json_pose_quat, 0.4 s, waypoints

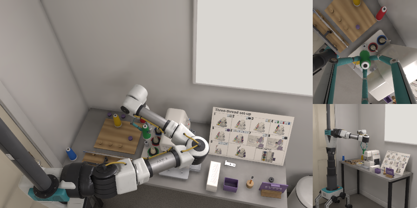R 452 -288 1009, 2 -1 -100, 17 -99 1, 29, tips 0 -20 198, 19 11 199, -18 11 199. Base. Camera -418 -512 2281, 63 11 -77, 6 -99 -9
{"arm": {"position": [0.452, -0.288, 1.009], "rotation": [0.006, 0.996, 0.085, 0.010], "gripper": 0.029, "thumb": [0.000, -0.020, 0.198], "index": [0.019, 0.011, 0.199], "middle": [-0.018, 0.011, 0.199]}, "base": [0.000, 0.000, 0.000]}

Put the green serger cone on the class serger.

{"arm": {"position": [0.428, -0.311, 1.006], "rotation": [0.005, 0.996, 0.085, 0.005], "gripper": 0.014, "thumb": [0.000, -0.012, 0.196], "index": [0.004, 0.004, 0.194], "middle": [-0.002, 0.003, 0.194]}}
